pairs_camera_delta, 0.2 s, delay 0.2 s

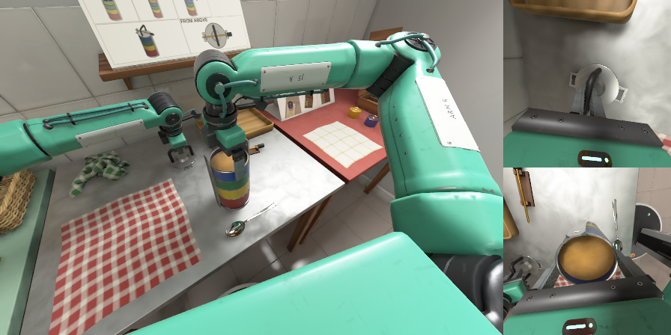R -63 -15 444, 0 68 74, 58 60 -55, 103. L -280 -71 653, -18 44 88, 50 81 -30, 11. Base. Camera 484, 0 -68 -73

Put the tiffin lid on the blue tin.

R: position x=+1 y=-24 z=-24 rotation rx=-0.1 ry=+0.0 rz=+0.0 grip=+7 | L: position x=+0 y=+0 z=+0 rotation rx=-0.1 ry=+0.0 rz=+0.0 grip=-11 | base forward=+0 left=+0 turn_left=+0.0
